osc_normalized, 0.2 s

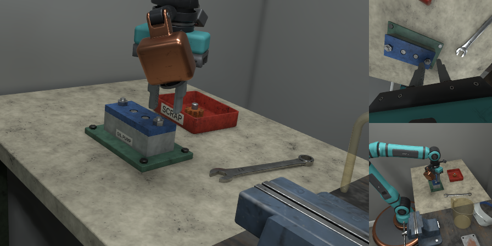R 392 -40 99, 0 0 -100, 57 -82 0, 30. Camera -76 -586 339, 64 68 -35, 75 -65 11

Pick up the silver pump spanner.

[0.154, -0.148, 0.036, 0.002, 0.001, 0.558, 0.45]
